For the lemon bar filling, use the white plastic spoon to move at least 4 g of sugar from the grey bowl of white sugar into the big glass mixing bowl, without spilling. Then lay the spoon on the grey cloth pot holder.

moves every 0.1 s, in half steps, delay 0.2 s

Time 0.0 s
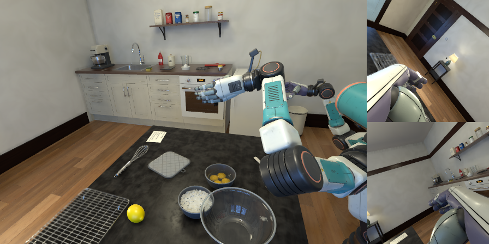C525 R634588520406532484473467591093t515490622i521603619m504605623r487605619l472601598e723655490 L522548431448521583582484556093t515510622i521397619m504395623r487394619l472398598e556574336

hold
R501494498e508492501 L501494498
R501484498e527472501 L501484496e512478491
R503470497e537454498 L504472495e518458485
R504460495502500501500e538442494 L505460493502500501500e521442482
R501452496e534434495 L501452496e522434485
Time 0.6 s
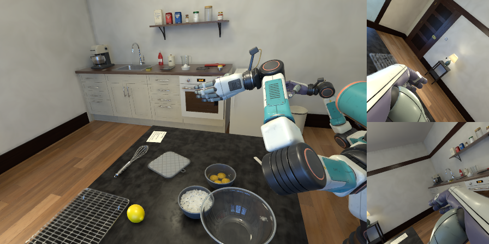C525 R635585519406532484473467591093t515490622i521603619m504605623r487605619l472601598e727649490 L522545431448521583582484556093t515510622i521397619m504395623r487394619l472398598e558569335

R501444498e527428497 L501446498e526430488
R502446501e520432497 L501448498e522432491
R502456501e517442493 L501454498e518440491
R500462500e514452490 L500462500e513448494
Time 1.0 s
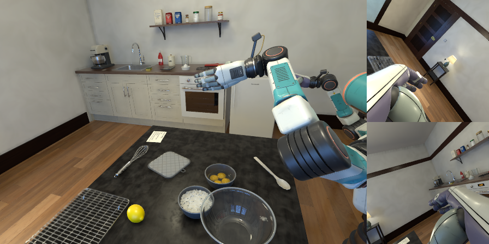C525 R635573519406532484473466590093t515490622i521603619m504605623r487605619l472601598e733634489 L522533430448520583582484555093t515510622i521397619m504395623r487394619l472398598e563554332

R500462500e512452491 L500462500e511448493
R501460498e512448491 L500460500e513446494
R501458498e512448491 L501456498e513444494
R500458500e512448491 L500458500e512444496
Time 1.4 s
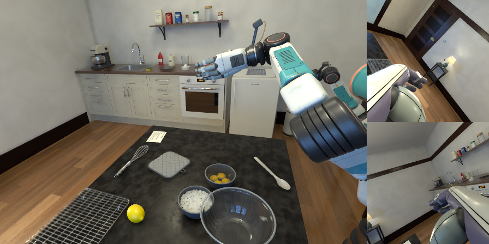C525 R635565519406532484473466590093t515490622i521603619m504605623r487605619l472601598e736623487 L522525430448520583582484555093t515510622i521397619m504395623r487394619l472398598e566542330

R499460502e511448493 L500460500e512446496
R500462500e511452493 L500462500e512448496
R500462500e509452493 L502462501e510450497
R500460500e509450493 L500460500e510448497
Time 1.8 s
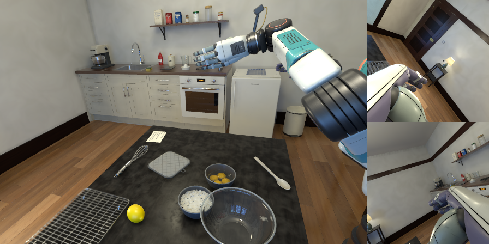C525 R635556519406532484473466590093t515490622i521603619m504605623r487605619l472601598e738611486 L522516430448520583582484555093t515510622i521397619m504395623r487394619l472398598e568530329

R500460500e511448493 L500460500e511446498
R500462500e511448493 L500460500e511446498
R501466503e511452493 L499466502e509448499
R499476502498500499500e512460491 L499476502e507454498
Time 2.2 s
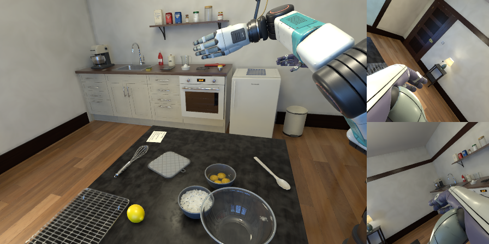C525 R635548519406532484473466590093t515490622i521603619m504605623r487605619l472601598e740600484 L522507431448520583582484555093t515510622i521397619m504395623r487394619l472398598e571519329

Re510474495 L499488502498500499500e506470500
R500498500 Le504488499
hold
hold
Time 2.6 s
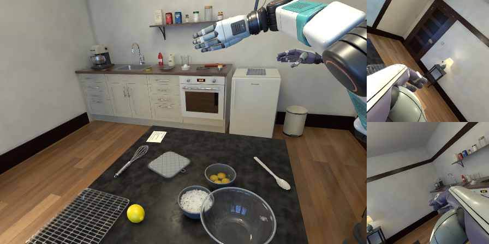C525 R634545520407532484473467591093t515490622i521603619m504605623r487605619l472601598e743594483 L522504431448521583582484556093t515510622i521397619m504395623r487394619l472398598e572512328

hold
hold
hold
Li501500500r500508502l500502501
Li502500500m501500500r500536501l501519507
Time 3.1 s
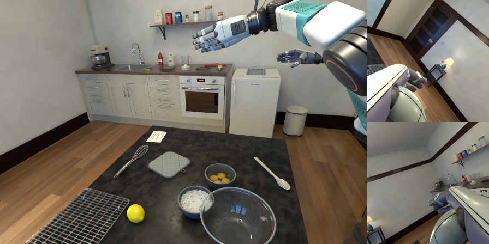C525 R634545520407532484473467591093t515490622i521603619m504605623r487605619l472601598e742594483 L522504431448521583582484556093t515510622i521397619m504395623r487394619l472398598e572512328

Lm502500500r501558485l504543503
Li502500500r503562465l509561482
Lr504540461l509550468
Lr503518471l507527470
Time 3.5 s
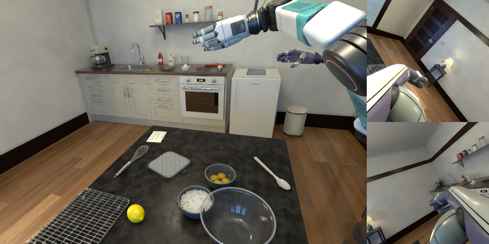C525 R634545520407532484473467591093t515490622i521603619m504605623r487605619l472601598e742594483 L522504431448521583582484556093t515510622i523397619m506395623r488451608l475440603e572512328

Ll503508483
hold
L498518487497492497500t500496500i500503501m500504500r500500497l501501497
L495546466492478493500t500493500i500506502m500507500r500500498
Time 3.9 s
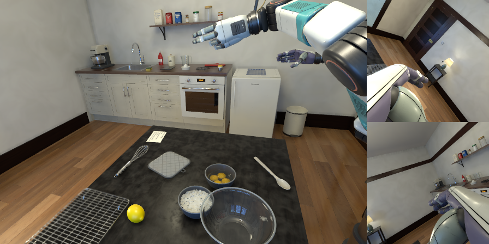C525 R634545520407532484473467591093t515490622i521603619m504605623r487605619l472601598e742594483 L522504431448521583582484556093t515510622i524397619m506395623r491469580l481467572e572512328

L493564455489470490500t500490500i500509503m500510500l501500499
L491568452487466489500t500489500i500508502m500511500
L493568453487466489500t500489500i500509502m500511500
L497566454488466487500t500488500i500509501m500511500
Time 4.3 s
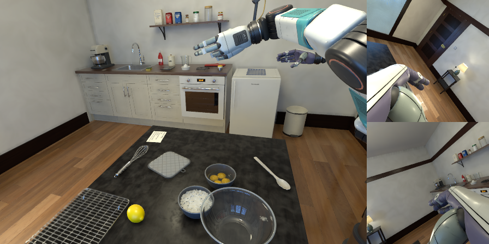C525 R634545520407532484473467591093t515490622i521603619m504605623r487605619l472601598e742594483 L520517422434531569568484572080t515500622i524405622m506405623r491469578l482468571e573510328

L498564457490466486500t500490500i500510501m500511500
L502562458490468486500t500492500i500511500m501512500
L506560460491468484500t500494500i500511500m501512500
L509560461493466485500t500495500i500512500m500507500
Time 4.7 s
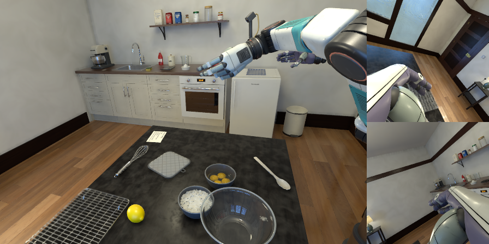C525 R634545520407532484473467591093t515490622i521603619m504605623r487605619l472601598e742594483 L519532412423542548547485587055t515488622i524417623m506419623r491469578l482468571e574508332

L514560467493466485500t500495500i500505500m500505500
L518558468493468483500t500494500i500505500m500503500
L521558469495468483500t500499500i500501500m500501500
L525558471495466483500t500493498i499508499m500507498r500501498l501500499
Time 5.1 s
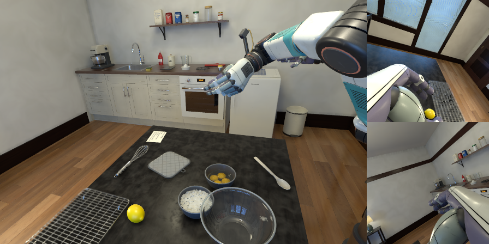C525 R634545520407532484473467591093t515490622i521603619m504605623r487605619l472601598e742594483 L522545404420554526522486597039t515481622i524427623m506427623r491469578l482468571e573506338

L529560476496466482500t500500499i500501500m500501500r500500499l501500500e505484540
L534560480498468482500t500497500e508482539
L540558482500468483500t501491498i500503499m500503499r500500499l501500500
L542558483502468484500t502478494i499511498m499510497r500501496l501501497
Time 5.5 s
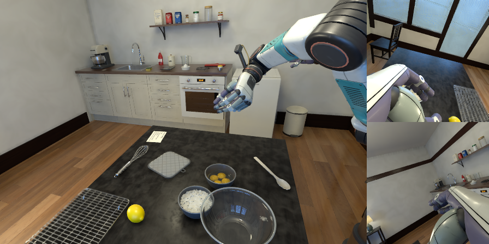C525 R634545520407532484473467591093t515490622i521603619m504605623r487605619l472601598e742595483 L528559397423564505496487599033t515478621i524430623m506430623r491469578l482468570e573504346

L543562486502466482500t500500501i500499500m500499500r499500500l500500501
L548562491502466482500t499507502i500495501r500500501
L550560496504468482500l500499502
L553560500506468483500m500497501
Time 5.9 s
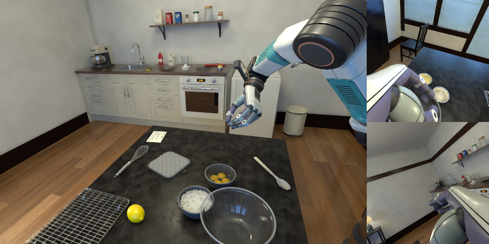C525 R634545520407532484473467591093t515490622i521603619m504605623r487605619l472601598e742594483 L538573394433573487469488594024t516471621i524432622m506432622r491469578l481468570e569506352

L556560503506468483500
L557560507506468483500
L558558510508468484500e473530522
L559558514510468484500e471534517
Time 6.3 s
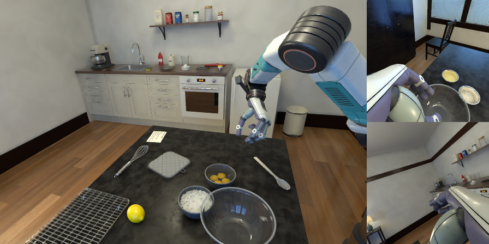C525 R634545520407532484473467591093t515490622i521603619m504605623r487605619l472601598e742594483 L551586394447581476446490584032t515476622i524429623m506429623r491469578l482468570e565510359

L557560518510466484500
L558560522511466487500
L558558527513468488500
L557558531513468488500
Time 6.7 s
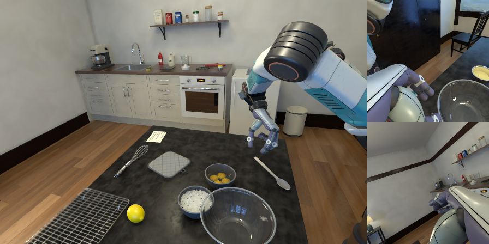C525 R634545520407532484473467591093t515490622i521603619m504605623r487605619l472601598e742594483 L564600398463588469426492567032t515476622i524429623m506429623r491469578l482468570e560516364

L556558534515468488500
L553558538515468488500
L552556539517468489500
L549558541518468491500
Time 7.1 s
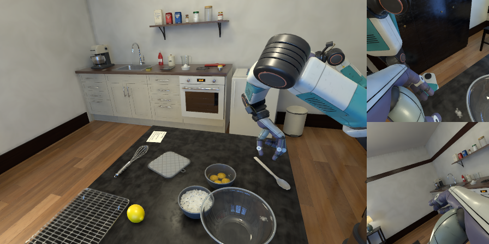C525 R634545520407532484473467591093t515490622i521603619m504605623r487605619l472601598e742594483 L577613405478593470412494546032t515476622i524429623m506429623r491469578l482468570e556522370

L546556544518468491500
L543556547518468491500
L540556550519468494500
L535556551518468496500
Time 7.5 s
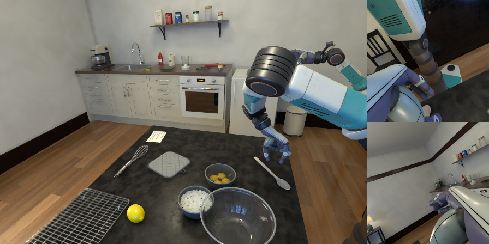C525 R634545520407532484473467591093t515490622i521603619m504605623r487605619l472601598e742594483 L588625414490597477403496523032t515476622i524429623m506429623r491469578l482468570e553529375

L531556551520468497500
L528556552520466497500
L524558551518470498500
L519562549517474500500
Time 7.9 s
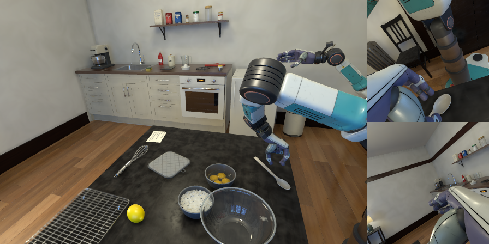C525 R634545520407532484473467591093t515490622i521603619m504605623r487605619l472601598e742594483 L596638426498599488400498497032t515476622i524429623m506429623r491469578l482468570e551536380

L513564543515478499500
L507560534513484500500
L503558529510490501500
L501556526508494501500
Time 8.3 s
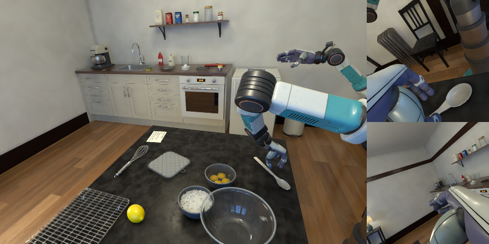C525 R634545520407532484473467591093t515490622i521603619m504605623r487605619l472601598e742594483 L599651435500600496402500480032t515476622i524429623m506429623r491469578l482468570e549545387

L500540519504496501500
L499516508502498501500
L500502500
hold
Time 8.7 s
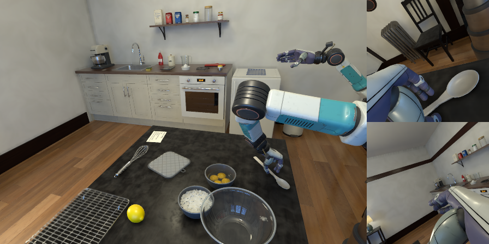C525 R634545520407532484473467591093t515490622i521603619m504605623r487605619l472601598e742594483 L600660439500600499403500476032t515476622i524429623m506429623r491469578l482468570e549551391

hold
L499496527
L498490554500498500500
L500488566
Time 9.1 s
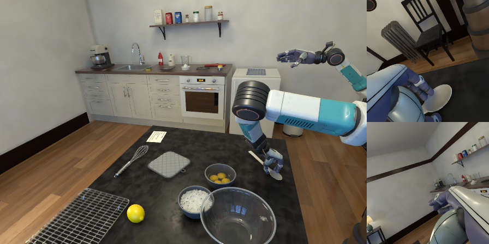C525 R634545519407532484473467591093t515490622i521603619m504605623r487605619l472601598e742594483 L599660441500600500403500476032t515476622i524429623m506429623r491469578l482468570e550552392

L500490559e519498543
L500494536e515498531
Le503498510
hold
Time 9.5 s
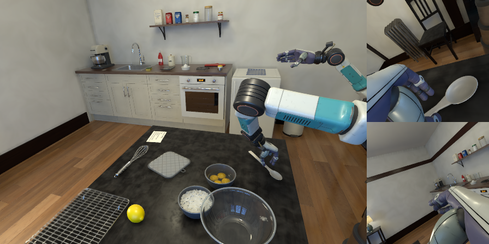C525 R634545520407532484473467591093t515490622i521603619m504605623r487605619l472601598e742594483 L599658453500600499403500476032t515476622i524429623m506429623r491469578l482468570e553551400

hold
hold
hold
Re501500503 Le503494503
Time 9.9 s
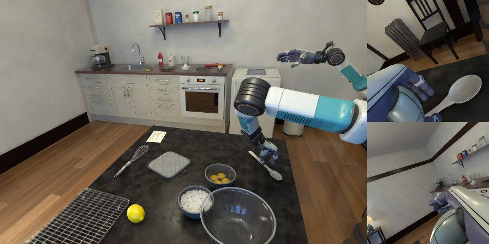C525 R634545520407532484473467591093t515490622i521603619m504605623r487605619l472601598e743594483 L599658453500600499403500475032t515476622i524429623m506429623r491469578l482468570e553552400

R501500498 L498502499e509488512
R502502501e508498503 L500504500e510490514
R500502500e510494501 L500504500e509492512
R501504498e508496501 L501504498e509494512
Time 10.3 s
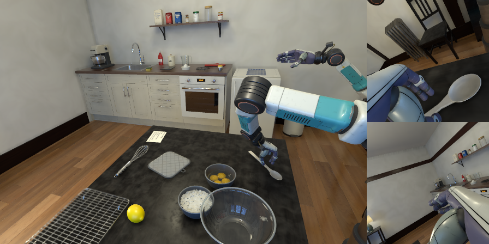C525 R634545520407532484473467591093t515490622i521603619m504605623r487605619l472601598e743594483 L599658453500600499403500475032t515476622i524429623m506429623r491469578l482468570e554550402

R501508498e506502500 L501506498e509496512
R500508500e506504502 L500508500e504498512
R500508500 L500508500e507500511
R501508498 L500508500e506500508
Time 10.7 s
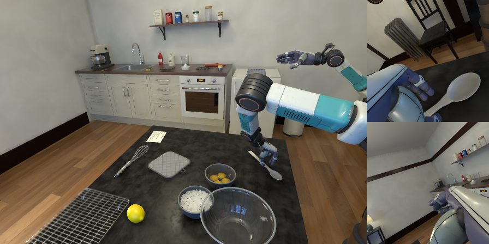C525 R634547520406532484473467591093t515490622i521603619m504605623r487605619l472601598e745594483 L599660453500600499403500476032t515476622i524429623m506429623r491469578l482468570e556549404

R501506498 L500506500e506500508
R500506500 L501506498e506500508
R500504500e506498500 L500504500e508498507
R501504498e508496501 L501504498e504500506
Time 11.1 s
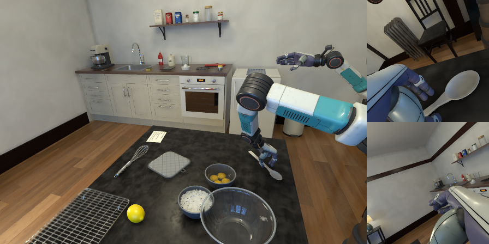C525 R634548520407532484473467591093t515490622i521603619m504605623r487605619l472601598e745596484 L599662453500600499403500476032t515476622i524429623m506429623r491469578l482468570e557549406

Le503498503
R501500498
L500500500
hold
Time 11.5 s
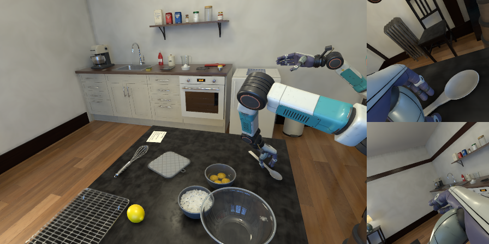C525 R634549520407532484473467591093t515490622i521603619m504605623r487605619l472601598e746595484 L599662453500600499403500475032t515476622i524429623m506429623r491469578l482468570e558549407

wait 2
L503500503
L504500506502500501500
L504502506
L504504501
L501508498
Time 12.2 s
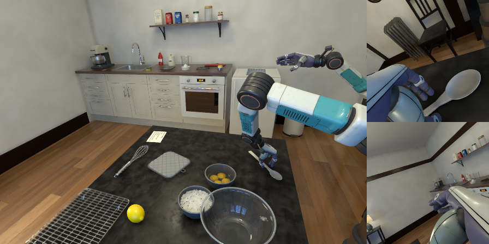C525 R634549520407532484473467591093t515490622i521603619m504605623r487605619l472601598e746595484 L600662454500600500403500475032t515476622i524429623m506429623r491469578l482468570e558549408

L501508498
L500508500
L500508500
L500508500
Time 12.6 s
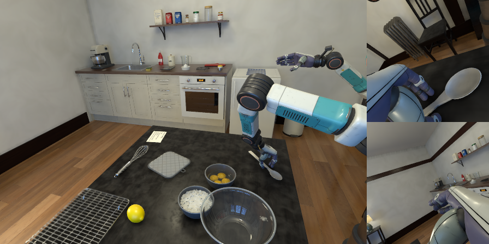C525 R634549520407532484473467591093t515490622i521603619m504605623r487605619l472601598e746595484 L600664454500600500403500475032t515476622i524429623m506429623r491469578l482468570e558551408

L500508500
L500500500
hold
Lm500499500
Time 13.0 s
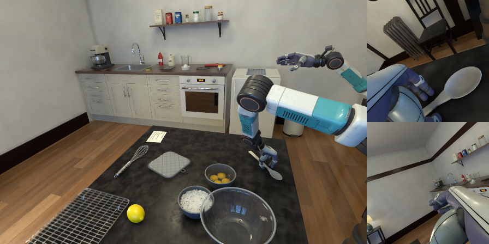C525 R634549520407532484473467591093t515490622i521603619m504605623r487605619l472601598e746595484 L600665454500600500403500476032t515477622i524429623m506429623r491469578l482468570e558551409

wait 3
L499500497
L499502497t500499500i500501500m500501500
Lt500496500i500505500m500504500
L500502500
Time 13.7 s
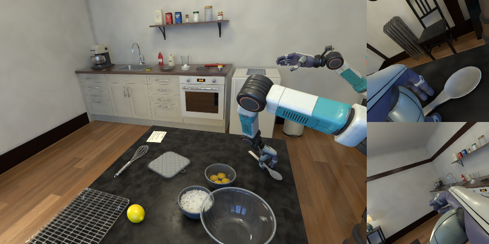C525 R634549520407532484473467591093t515490622i521603619m504605623r487605619l472601598e746595484 L600665454500600500403500475032t515476622i524429623m506428623r491469578l482468570e558551409

Li500505500m500504500
Lt500496500i500505500m500504500
Lt500496500i500505499m500504500
Lt500496500i500505499m500504500
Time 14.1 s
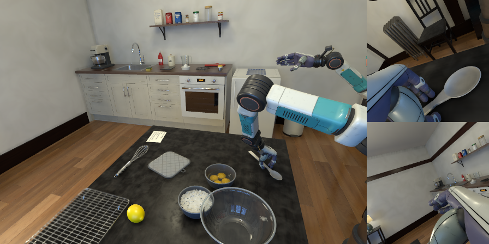C525 R634549520407532484473467591093t515490622i521603619m504605623r487605619l472601598e746595484 L600665454500600500403500475025t515474622i524435623m506433623r491469578l482468570e558551409

Lt500495500i500504499m500504500
Lt500498500i500500501m500504500
Lt500499500i500496501m500504500
Lm500505500
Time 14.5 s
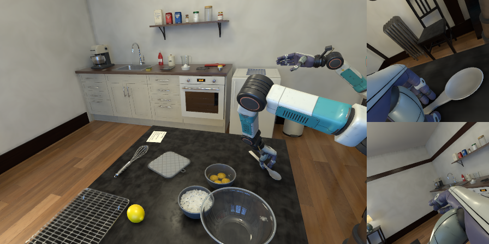C525 R634549520407532484473467591093t515490622i521603619m504605623r487605619l472601598e746595484 L600665454499600500403499475020t515473622i524439622m506438623r491469578l482468570e558551409

Lt500492498i500502500m500502499r500500499
Lt502479493i499509498m499507496r500501496l501500497
Lt503469487i498515496m499512493l502501496
Lt503469486i498514495m499515492r500501496
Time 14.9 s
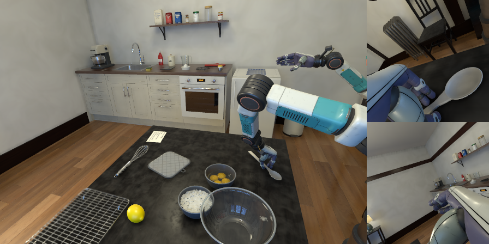C525 R634549520407532484473467591093t515490622i521603619m504605623r487605619l472601598e746595484 L600665454500600500403500476017t515471622i524438623m506439623r492469578l482468570e558551409

Lt503470487i498515495m499516492r500501496l502500496
Lr500501496l502500496
Lt503471487r500501496
Lr500501496l501501496
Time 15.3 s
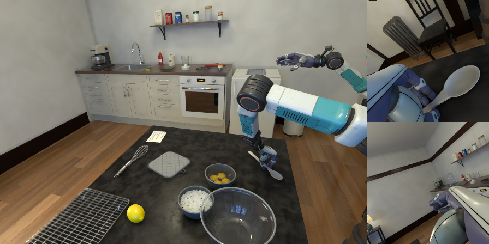C525 R634549520407532484473467591093t515490622i521603619m504605623r487605619l472601598e746595484 L600665454500600500403500476015t515470621i524439622m504440622r492470573l483469564e558551409

L500498500
L497478497r500501496l500501496e491492482
L495456496r500501496e488476468
L490444492501498498500
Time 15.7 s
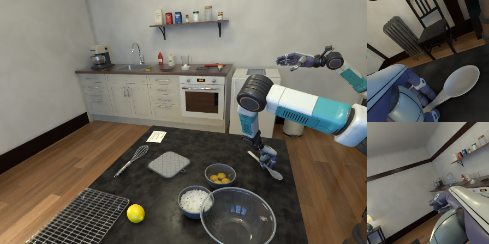C525 R634549520407532484473467591093t515490622i521603619m504605623r487605619l472601598e746595484 L600663454500600500403500475015t515470621i524439622m504440622r492471569l484470560e558551407

L483442488500496500500r500500496l500499499e491460459
L466450475500492500500e483468441
L448462461498486499500e477478428
L435474450498482499500
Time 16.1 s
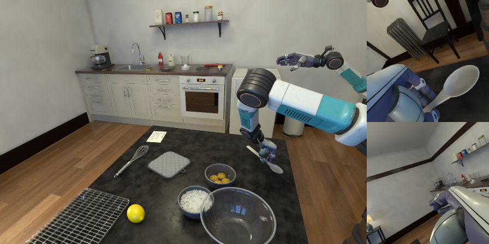C525 R635549520406532484473467591093t515490622i521603619m504605623r487605619l472601598e746595484 L595652451500600501404500472015t515470621i524439622m504440622r492472566l483469557e555543397

L430482446500480500500t502471487i497515495r500499498l501500500
L426488444500478500500
L430490446500480500500
L457494466500488500500
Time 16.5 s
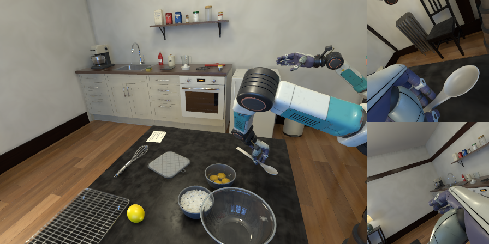C525 R634549520407532484473467591093t515490622i521603619m504605623r487605619l472601598e746595484 L580647440500600501409501458015t515470621i524439622m504440622r492471565l483469557e550541379

L487498489
L500500500497500501500
hold
R504496495 L501498496
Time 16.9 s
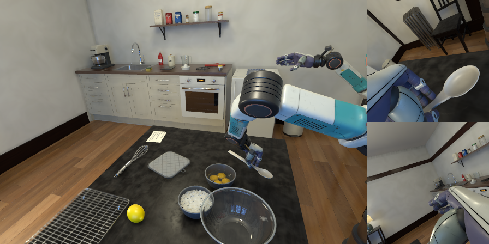C525 R634549520407532484473467591093t515490622i521603619m504605623r487605619l472601598e746595484 L574647436501600500412501453015t515470621i524439622m504440622r492471565l484469556e549540373

R504488495e503492499 L501488496e503488499
R499478497e501476498 L498476499e506472502
R496462499e499460497 L497464501e507458505
R499450497e497452497 L500454500502500501500e509450503
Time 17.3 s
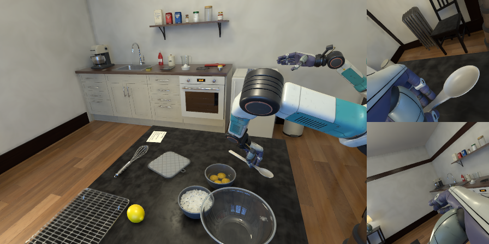C525 R635547519407532484473467591093t515490622i521603619m504605623r487605619l472601598e747593483 L575644436500600500412500453015t515470621i524439622m504440622r492471565l484469556e550537373

R499446497e497450497 L501446498e510446501
R501450496e499450496 L501448498e508448501
R503452499e502452494 L500452500e507452505
R503458503e504454495 L501458503e506456506
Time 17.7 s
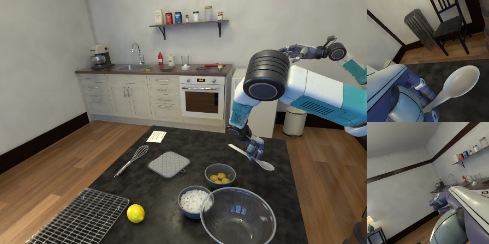C525 R634535519407532484473467590093t515490622i521603619m504605623r487605619l472601598e746582483 L574633435500600501412500453015t515470621i524439622m504440622r492471565l484469556e551526373

R502460501e502458494 L502460501e505458504
R501458498e502458494 L501458498e505458504
R500458500e501456496 L501458498e505456504
R500462500e501458496 L500462500t502471487i497516495m501516492r499500498e505460504
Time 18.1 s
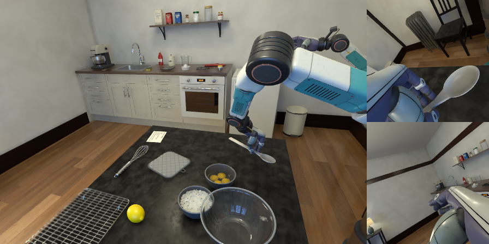C525 R635526519406532484473467591093t515490622i521603619m504605623r487605619l472601598e746572482 L574624435500600501412500453015t515470621i524439622m504440622r492471565l484469556e553516374

R502466501e501462496 L500466500e503464503
R500466500e501462496 L500464500e502462505
R500470500e505462493 L500470500e501464509
R500484500e504474495 L501484498e501478509
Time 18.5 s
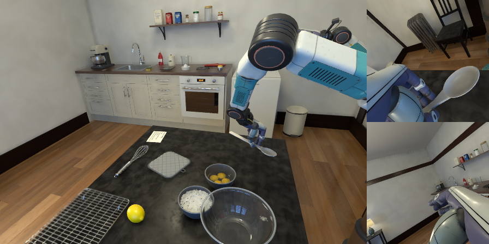C525 R635518519407532484473467591093t515490622i521603619m504605623r487605619l472601598e746563481 L574616436500600501412500453015t514470621i523439622m504440622r492471565l483469556e553508375

Le501492504
L500500500
hold
hold
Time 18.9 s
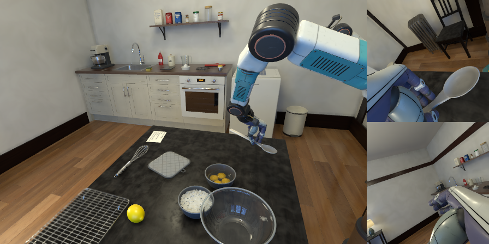C525 R634517520407532484473467591093t515490622i521603619m504605623r487605619l472601598e747560480 L574615436500600501412500453015t514470621i522439622m504440622r492471564l483469556e554505376

hold
L468498482502488507500
R500498500 L436500465505476515500
L424500456509470518500
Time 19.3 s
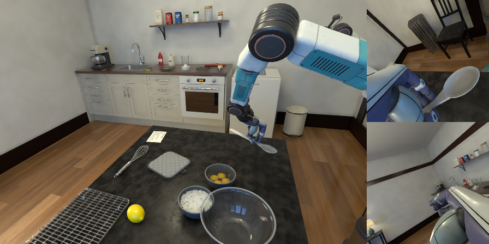C525 R635517520407532484473467591093t515490622i521603619m504605623r487605619l472601598e747560480 L572615435498600501413499450015t514470621i522439622m504440622r492471564l483469556e553504374

L424502456509470518500
L425502461508472520500
L427502461508472520500
L425502459509472518500
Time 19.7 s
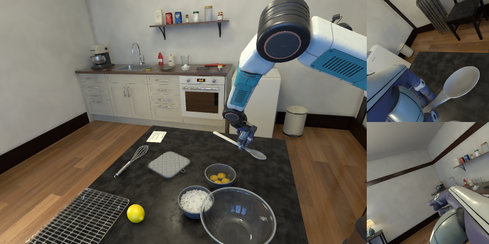C525 R634517520407532484473467591093t515490622i521603619m504605623r487605619l472601598e747560480 L554615426484599506427492432015t514470621i522439622m504440622r492471564l483469556e553503360

L424502458509472518500
L425502461508472520500
L427502461508472520500
L425502461506472519500
